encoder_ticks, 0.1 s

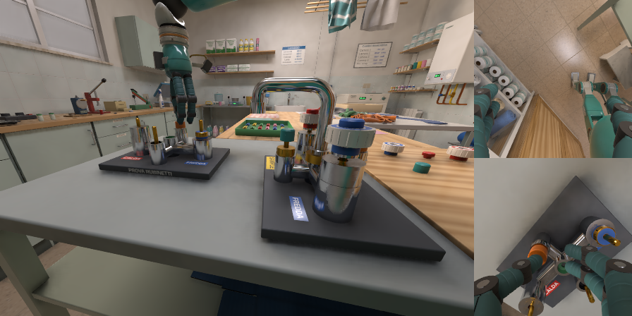R joints 119 58 -96 75 -70 81 43, 592 -211 967, 1 1 -100, -100 8 0, 26, tips 0 -21 144, 12 22 147, -12 22 147. L joints 99 118 -49 124 -56 105 -51, 299 380 1115, 0 0 -100, 0 -100 0, 126, tips 0 75 145, 12 -74 147, -12 -74 147. Torso joints 433. Base. Head -38 20. Camera 175 -57 1010, 74 -58 -34, -62 -79 0
3398,2707,952,2898,1252,2974,2542,26,0,-21,144,12,22,147,-12,22,147,3178,3386,1494,3456,1414,3247,1468,126,0,75,145,12,-74,147,-12,-74,147,433,0,0,2048,1615,2275

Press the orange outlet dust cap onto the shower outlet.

3400,2703,955,2887,1266,2996,2531,32,0,-27,148,12,22,147,-12,23,147,3181,3386,1497,3454,1416,3251,1469,126,0,75,145,12,-74,147,-12,-74,147,432,0,0,2048,1616,2275
